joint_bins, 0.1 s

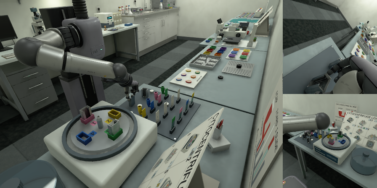R joints 101 53 58 114 -59 -41 -59, 389 -56 55, 0 0 -100, -14 99 0, 26, tips 12 12 104, 13 66 105, 5 37 62, -8 34 56. Torso joints 723. Base. Camera 854 -571 489, -52 67 -52, 81 59 -5

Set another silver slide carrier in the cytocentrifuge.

128 128 128 128 128 128 128 66 128 128 128 128 127 128 128 128 128 128 128 128 128 128 128 128
